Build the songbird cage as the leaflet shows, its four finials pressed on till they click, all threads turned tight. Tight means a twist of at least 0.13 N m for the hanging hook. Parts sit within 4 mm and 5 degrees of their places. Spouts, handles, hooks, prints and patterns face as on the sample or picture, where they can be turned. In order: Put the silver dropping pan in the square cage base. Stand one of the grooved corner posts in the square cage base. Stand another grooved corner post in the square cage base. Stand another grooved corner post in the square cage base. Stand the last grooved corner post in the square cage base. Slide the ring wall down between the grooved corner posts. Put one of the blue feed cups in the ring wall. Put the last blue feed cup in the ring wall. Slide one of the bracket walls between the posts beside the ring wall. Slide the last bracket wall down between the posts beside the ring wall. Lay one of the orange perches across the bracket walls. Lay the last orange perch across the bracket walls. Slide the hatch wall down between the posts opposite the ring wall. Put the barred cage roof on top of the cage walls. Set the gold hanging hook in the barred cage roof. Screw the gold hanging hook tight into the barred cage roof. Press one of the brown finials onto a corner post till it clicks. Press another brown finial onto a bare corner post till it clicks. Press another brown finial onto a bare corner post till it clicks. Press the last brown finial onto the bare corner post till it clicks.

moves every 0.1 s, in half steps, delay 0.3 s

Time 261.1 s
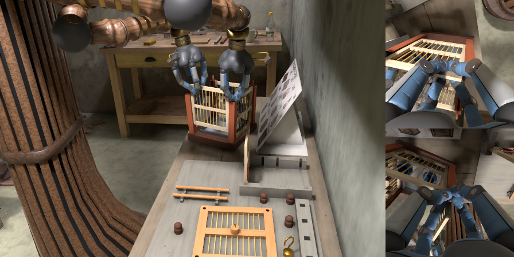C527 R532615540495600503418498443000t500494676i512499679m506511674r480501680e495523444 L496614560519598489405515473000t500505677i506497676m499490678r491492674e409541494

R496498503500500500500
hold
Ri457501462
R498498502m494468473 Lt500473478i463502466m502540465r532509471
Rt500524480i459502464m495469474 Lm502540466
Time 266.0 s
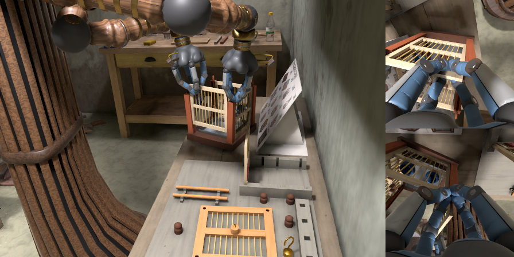C527 R533614540488599507417494445006t500488679i515500680m505515678r487501680e494525444 L495614560519598489405515473000t500507678i505499676m499492677r491493674e409541494

Rm500507500r490499500
Ri504499500m501500500r496499500
Rm502497500
hold
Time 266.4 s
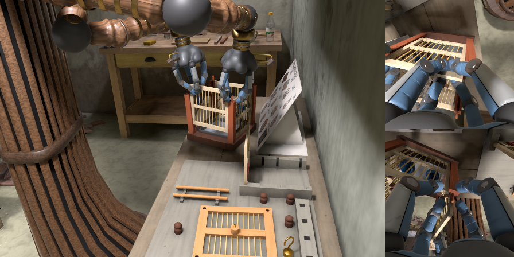C527 R532614540488599507417494445051t500467679i533501679m498537679r467501679e495525444 L496614560519598489405515473000t500507678i505499676m499492677r491493674e409541494

R498498502
R498496502
Rm500499500
hold
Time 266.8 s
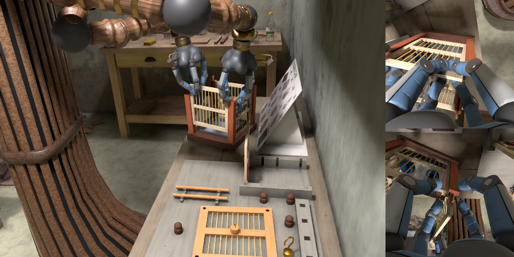C527 R532614540488599507417494445049t500466679i534500679m500535679r466500679e495525444 L496614560519598489405515473000t500507678i505499676m499492677r491494674e409541494

R498496502
hold
R496496503
R496496501
R494496501498512498500
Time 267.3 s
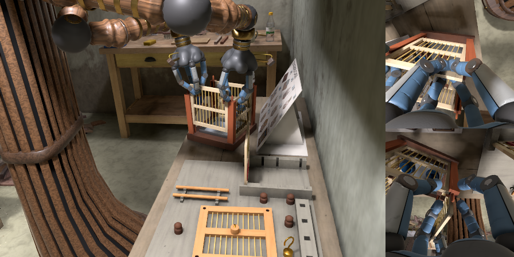C527 R532614540488599507417494445048t500466679i534500679m500534679r466500679e495525444 L496614560519598489405515473000t500507678i505499676m499492677r491494674e409541494

R490498500495526497500
R488500500495532497500
R486500501495532497500e499498496
R488502500493532497500e502492502
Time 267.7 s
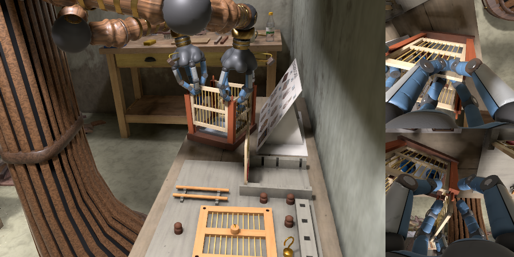C527 R531613540490599507412494453048t500466679i534500679m500534679r466500679e494525443 L496614560519598489405515473000t500507678i505499676m499492677r491494674e409541494

R488502500493532497500e500500502
R492508501495522497500e498508502
R494514501498510498500e499510504
R494518503
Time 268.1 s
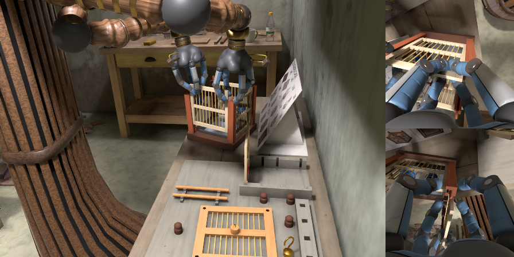C527 R529614539493600505403495476048t500466679i534500679m500534679r466500679e494524442 L496614560519598489405515473000t500507678i505499676m499492677r491494674e409541494

R496520503
R498518502
R498516502 Li463501467
R498510502
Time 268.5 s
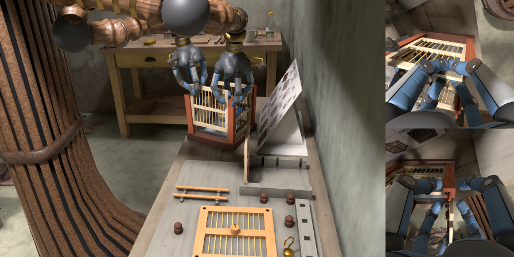C527 R529618539494600504402495481048t500466679i534500679m500534679r466500679e494526443 L496614560519598489405515473000t500507678i505499676m499492677r491494674e409541494

hold
hold
hold
hold
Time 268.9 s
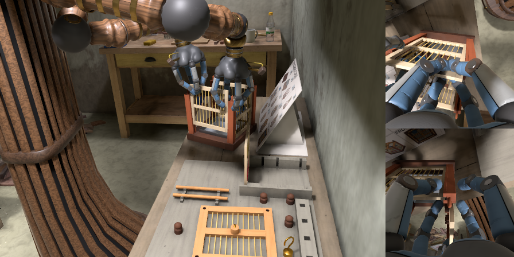C527 R529621539494600504402495480048t500466679i534500679m500534679r466500679e493528443 L496614560519598489405515473000t500507678i505499676m499492677r491494674e409541494

hold
R496498503
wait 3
Rt500505500i494500500m500495500r505500500
hold
Rt500505500i494500500m500495500r506500500
Rt500505500i494500500m500495500r506500500
Rt500505500i494500500m500495500r506500500
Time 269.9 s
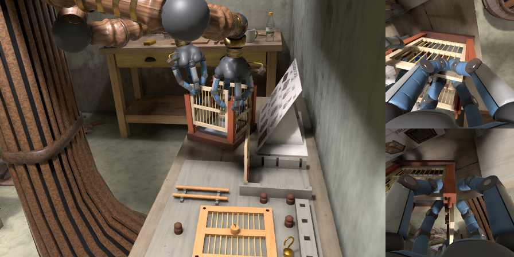C527 R529621539494600504402495480041t500470679i530500679m500530679r469500679e493528443 L496614560519598489405515473000t500507678i505499676m499492677r491494674e409541494

Rt500501500i499500500m500495500r506500500
Rm500494500r506500500
Rm500494499r501500499
Rt500512494i481499491m500486492r515500491
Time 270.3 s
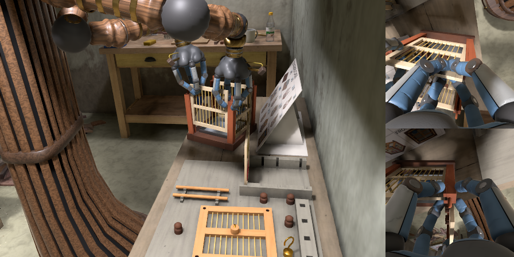C527 R529621539494600504402495480032t500473680i527501680m500525679r476500680e493528443 L496614560519598489405515473000t500507678i505499676m499492677r491494674e409541494

R498498502t500523488i467500481m500473483r529500482
Rt500525486i465499478m500470480r532499480
Rt500527484i470494480m500470479r527495482
Rt500530481i471487481m497468477r526494482
Rt500533478i469486478m496466474r528495479
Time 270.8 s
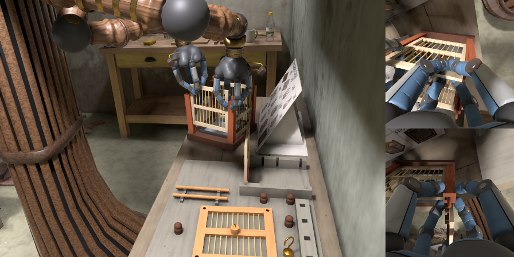C527 R529621540494600504402495480027t500473679i519507676m501520677r484504676e493528443 L496614560519598489405515473000t500507678i505499676m499492677r491494674e409541494

Ri467485476m496464472r530496477
Ri467484476m496465473
Ri467483476
hold
Rt500534478i468482477m495466474r529496478
R504496499 L493498505
R507496497i468480476 L489498508
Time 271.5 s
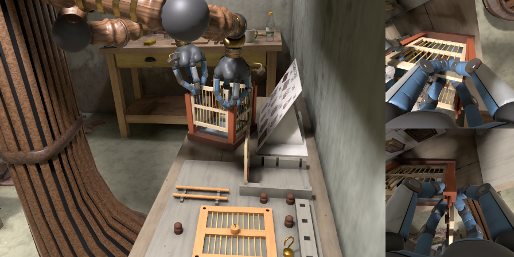C527 R528621540494600504402495480023t500474679i517509675m502518676r487503674e493528443 L496613560519598488405515473000t500507678i505499676m499492677r492493674e409541494

R509496494 L485498509
R513496493t501534477i468478477m495467475 L484498511
R517496491 L482498514
R519496490t500532479i464491473m498463471r533497473 L479498516
R520496488 L477498517
R524494485 L475496519
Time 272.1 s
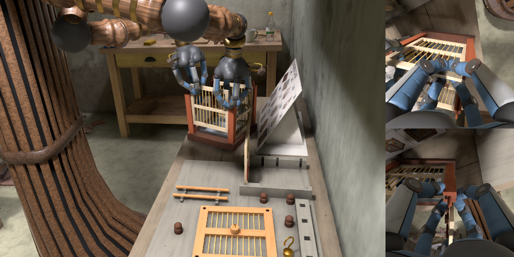C527 R528621540494600505402495479023t500475678i516509675m502518676r487503674e493528443 L496614560519597488405516474000t500506677i505498676m500491677r492493674e409541494

R527494483 L473496519
R529494482 L471498520t500473478i462502466
R529494482 L471498520m497544463
R531496480 L470498522i460501464
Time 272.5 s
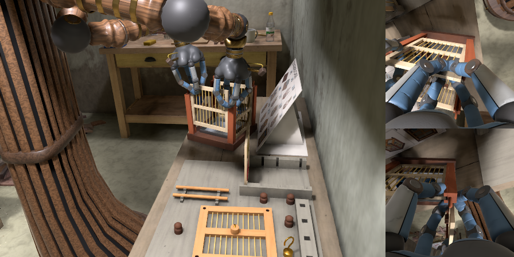C527 R529621540492600505403494478024t500477678i514514673m501520677r487505674e493528443 L495613560520597488405516473000t500503676i507499677m503488679r493491674e408541494

R533496480 L470498522t500476480m497545462
hold
hold
R534496477 L470496522
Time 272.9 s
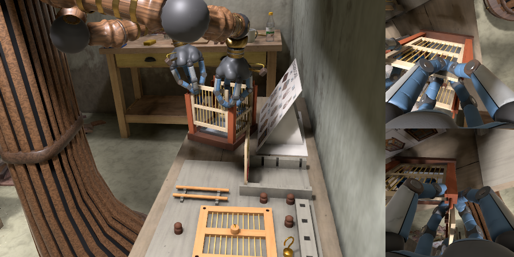C527 R529621539492600505403493478024t500479677i513516673m501522677r486507675e493529443 L494614561521597487405517473000t500502675i508498677m503487679r493490674e408542494

R536496477 L468496524
R538496477 L466498525
R538496475 L464498527
R540496472t500526483i469482476m500457469 L462496527
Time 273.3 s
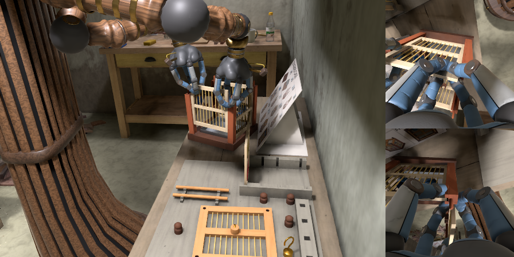C527 R529621539491599506403493478024t500479676i513517673m500523678r486508675e493529443 L494614561521597487405517473000t500501675i508498678m503486679r493490674e408542494

R542496472 L461496530
R543496471 L461496530
R545496471 L461496530
Rm502454467 L461496530
